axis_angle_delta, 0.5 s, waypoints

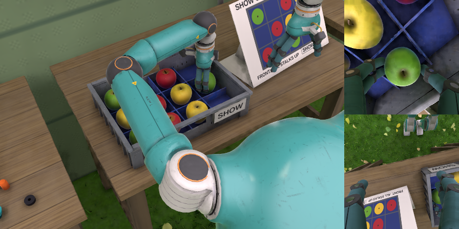R 353 -199 229, 0 0 -100, 0 100 0, 126, tips 0 -75 146, 12 74 147, -12 74 147. L 545 -9 64, 8 -6 -100, 82 -57 10, 63, tips 0 42 145, 12 -38 147, -12 -38 147. Base. Camera -290 366 852, 66 -20 -72, -34 -94 -6

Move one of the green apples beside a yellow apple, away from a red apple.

right position: 0.0 0.0 0.0; index: 0.0 0.0 0.0
left position: 0.0 0.0 0.4; gripper: 7.0; thumb: 0.0 0.4 0.0; index: 0.0 -0.4 0.0; middle: 0.0 -0.4 0.0
